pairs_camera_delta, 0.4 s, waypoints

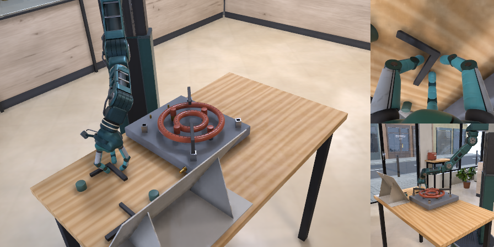R -249 147 1199, 5 82 57, 73 -42 54, 39, tips 0 -28 152, 24 14 152, -24 14 153. Base. Camera 809, -5 -82 -57

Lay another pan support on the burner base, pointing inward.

position x=+0 y=+1 z=+0 grip=-24 thumb thumb_x=+0 thumb_y=+13 thumb_z=+0 index index_x=-11 index_y=-7 index_z=+0 middle middle_x=+12 middle_y=-7 middle_z=+0
